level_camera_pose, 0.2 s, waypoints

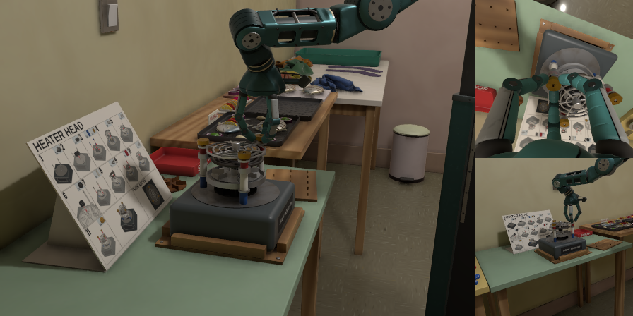R 56 312 1167, 0 100 0, -49 0 -87, 21, tips 0 -19 152, 15 9 152, -17 10 152. Base. Camera 517, 0 30 95, 100 -1 0
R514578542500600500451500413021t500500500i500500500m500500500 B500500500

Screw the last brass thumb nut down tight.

R514578542500600500453500412006t500504498i495497497m506496497
